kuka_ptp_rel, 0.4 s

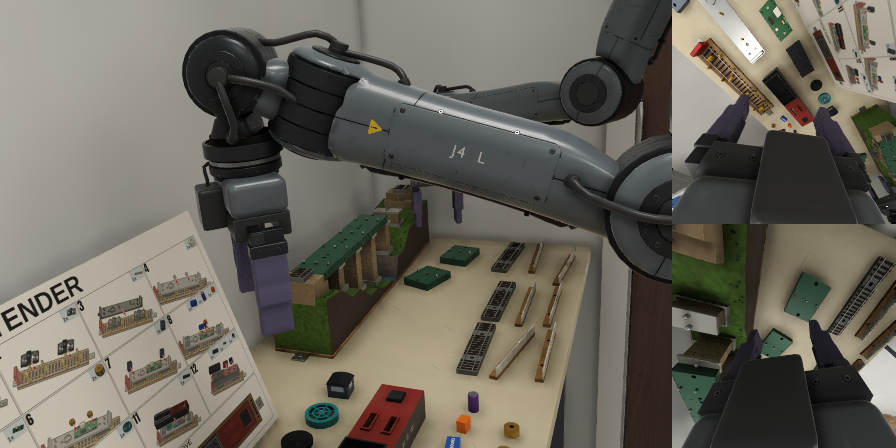R joints 16 4 27 70 41 -85 3, 442 -477 99, 1 1 -100, -95 -32 -1, 69. L joints 13 5 -5 101 15 -114 25, 489 262 265, 0 0 -100, 57 -82 0, 94. Torso joints 717. Base. Camera 237 781 516, 30 -90 -31, -95 -29 -9

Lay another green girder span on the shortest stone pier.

R: PTP_REL {A1 3.89, A2 -2.57, A3 10.80, A4 -5.87, A5 8.64, A6 8.93, A7 10.02}
